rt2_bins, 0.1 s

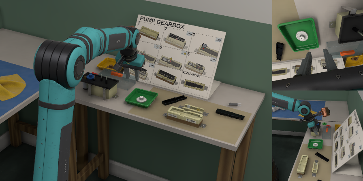R 793 192 102, 35 9 -93, -23 97 0, 32. Camera -618 -743 986, 73 47 -49, 56 -83 3

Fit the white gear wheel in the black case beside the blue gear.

0 128 122 122 128 128 127 174
